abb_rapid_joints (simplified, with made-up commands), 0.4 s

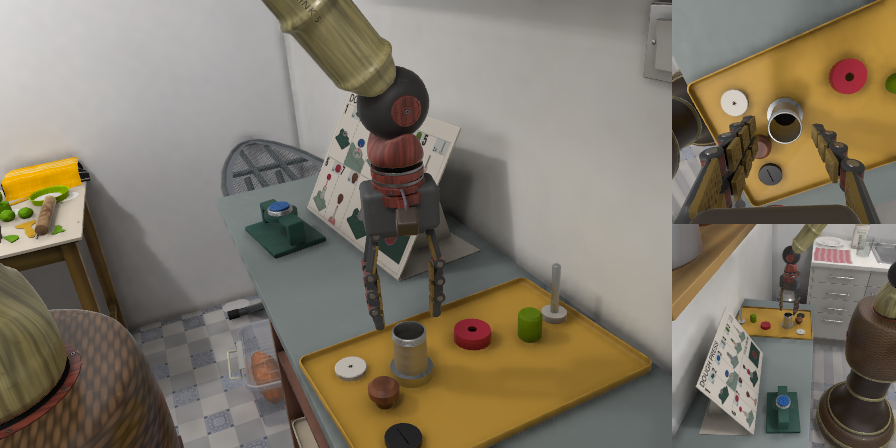R joints 1 10 33 101 1 35 -76, 529 -6 119, 0 1 -100, 96 -27 0, 64. Torso joints 249. Camera 260 -627 574, 26 86 -43, 94 -34 -11
MoveAbsJ [1.0,10.2,33.4,101.4,1.1,34.8,-76.1], v10, fine, tool0;
g_MoveTo 63.8;
Set_torso [249.1];

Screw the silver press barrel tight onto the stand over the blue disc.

MoveAbsJ [1.3,10.4,33.9,101.5,0.1,33.5,-75.6], v20, fine, tool0;
